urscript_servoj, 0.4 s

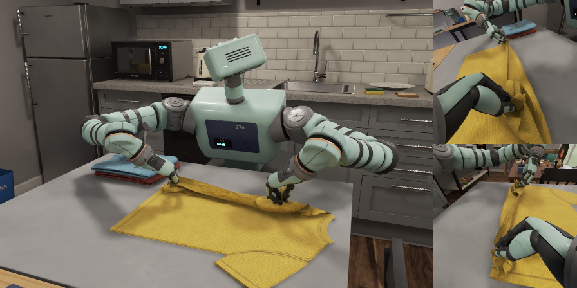R joints 95 58 -58 95 158 -96 26, 482 -74 845, -67 0 -74, 21 96 -19, 0, tips 11 29 105, 18 39 105, 3 41 106. L joints 76 72 -32 92 160 -117 17, 520 243 850, -45 0 -89, -26 96 13, 0, tips 13 -29 105, 18 -42 105, 5 -43 106. Torso joints 69. Base. Camera 1370 388 1242, -90 -34 -28, -35 94 0
servoj([1.6628, 1.0154, -1.0145, 1.6641, 2.7633, -1.6842, 0.4582]) # right
rq_move(255) # right
set_thumb([0.011, 0.029, 0.105]) # right
set_index([0.018, 0.039, 0.105]) # right
set_middle([0.003, 0.041, 0.106]) # right
servoj([1.3289, 1.2632, -0.5591, 1.6129, 2.7876, -2.0467, 0.2922]) # left
rq_move(254) # left
set_thumb([0.013, -0.029, 0.105]) # left
set_index([0.018, -0.042, 0.105]) # left
set_middle([0.005, -0.043, 0.106]) # left
set_torso([0.069])
set_base([0.000, 0.000, 0.0000])

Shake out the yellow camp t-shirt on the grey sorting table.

servoj([1.6642, 1.0097, -1.0215, 1.6401, 2.7740, -1.6965, 0.4607]) # right
set_thumb([0.018, 0.069, 0.082]) # right
set_index([0.014, 0.016, 0.090]) # right
set_middle([0.005, 0.026, 0.097]) # right
servoj([1.3819, 1.2212, -0.6052, 1.5393, 2.7842, -2.0806, 0.3138]) # left
rq_move(255) # left
set_thumb([0.019, -0.069, 0.083]) # left
set_index([0.014, -0.017, 0.090]) # left
set_middle([0.004, -0.030, 0.098]) # left
set_base([0.000, 0.000, 0.0003])
